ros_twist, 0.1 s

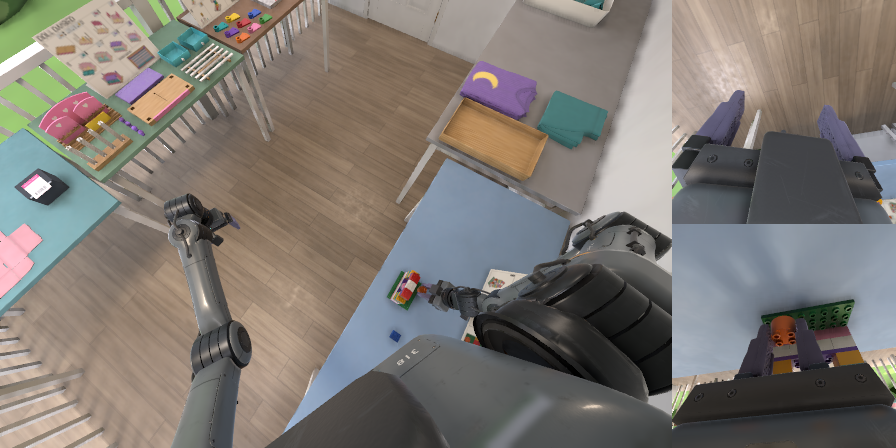R 51 -342 810, 34 15 -93, -41 91 0, 30. L 607 188 980, 0 0 -100, 0 -100 0, 94. Base. Camera 205 -28 1731, 27 -17 -95, -53 -85 0

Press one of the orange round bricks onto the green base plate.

right_twist: {linear: {x: 0.020, y: 0.014, z: -0.011}, angular: {x: 0.00, y: 0.00, z: 0.00}}
right_gripper: {position: 0.000}
left_twist: {linear: {x: 0.000, y: 0.000, z: 0.000}, angular: {x: 0.00, y: 0.00, z: 0.00}}
left_gripper: {position: 0.094}
cmd_vel: {linear: {x: 0.000, y: 0.000}, angular: {z: 0.00}}
